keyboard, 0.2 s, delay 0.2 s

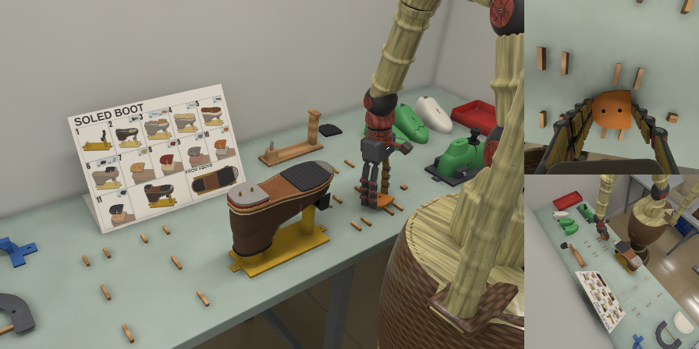R 339 810 1104, 10 99 -11, 67 2 74, 68. Base. Camera 835, 1 56 83, 100 -2 0

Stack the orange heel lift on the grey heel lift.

> a3 r28 s1 x2
